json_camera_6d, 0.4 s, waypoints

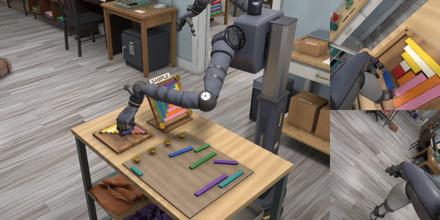R 120 -448 2047, 2 86 51, -76 -32 57, 96, tips 15 -12 123, 21 106 124, 4 106 125, -13 107 122, -28 104 102. L -183 98 1712, 10 83 55, 78 -42 48, 30, tips 15 -14 124, 15 -75 126, 6 -44 72, -10 -41 64, -21 -39 58. Base. Camera 992, -2 -86 -51
{"right": {"position": [0.120, -0.448, 2.047], "rotation": [-0.649, 0.396, -0.650, -0.761, -0.315, 0.568], "gripper": 0.096, "thumb": [0.015, -0.012, 0.123], "index": [0.021, 0.106, 0.124], "middle": [0.004, 0.106, 0.125], "ring": [-0.013, 0.107, 0.122], "little": [-0.028, 0.104, 0.102]}, "left": {"position": [-0.183, 0.098, 1.712], "rotation": [-0.623, -0.381, 0.683, 0.776, -0.415, 0.476], "gripper": 0.030, "thumb": [0.015, -0.014, 0.124], "index": [0.015, -0.075, 0.126], "middle": [0.006, -0.044, 0.072], "ring": [-0.010, -0.041, 0.064], "little": [-0.021, -0.039, 0.058]}, "base": [0.000, 0.000, 0.000]}

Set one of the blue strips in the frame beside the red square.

{"right": {"position": [0.120, -0.448, 2.047], "rotation": [-0.649, 0.396, -0.650, -0.761, -0.315, 0.568], "gripper": 0.096, "thumb": [0.015, -0.012, 0.123], "index": [0.021, 0.106, 0.124], "middle": [0.004, 0.106, 0.125], "ring": [-0.013, 0.107, 0.122], "little": [-0.028, 0.104, 0.102]}, "left": {"position": [-0.184, 0.105, 1.719], "rotation": [-0.663, -0.364, 0.654, 0.742, -0.435, 0.510], "gripper": 0.027, "thumb": [0.015, -0.016, 0.124], "index": [0.015, -0.073, 0.125], "middle": [0.006, -0.044, 0.071], "ring": [-0.010, -0.041, 0.064], "little": [-0.021, -0.039, 0.058]}, "base": [0.000, 0.000, 0.000]}
